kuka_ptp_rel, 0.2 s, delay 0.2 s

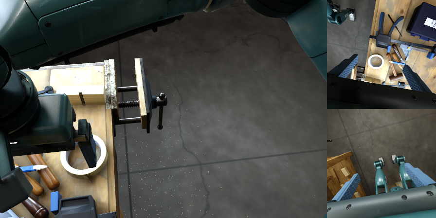R joints 102 7 -83 100 -77 96 -85, 348 50 1087, 0 0 -100, 0 -100 0, 110. L joints 120 26 82 83 62 87 70, 197 670 1121, 0 0 -100, 0 100 0, 110. Torso joints 419. Camera 29 549 1483, 54 -11 -83, -14 -99 4

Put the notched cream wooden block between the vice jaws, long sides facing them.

R: PTP_REL {A1 -0.04, A2 0.04, A3 -0.01, A4 -0.05, A5 -0.02, A6 0.00, A7 -0.09}
L: PTP_REL {A1 -1.41, A2 -2.69, A3 2.20, A4 0.66, A5 0.21, A6 -1.55, A7 -3.78}
L: GRIP(68.5)
